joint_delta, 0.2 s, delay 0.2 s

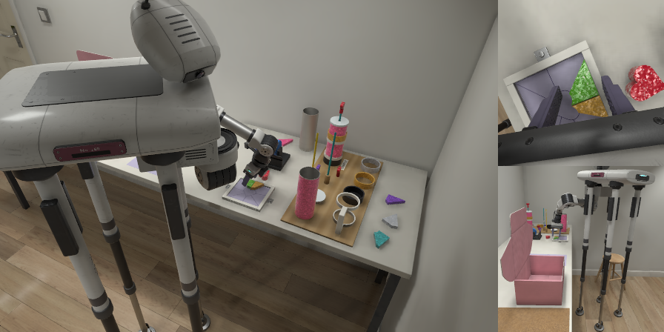R joints -108 102 114 136 107 85 -160, 409 292 42, -25 29 -92, 76 65 0, 60. Torso joints 667. Base. Camera 161 -834 1003, 17 77 -61, 98 -21 0

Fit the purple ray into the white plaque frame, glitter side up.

R502536373517399493655500 B500500500
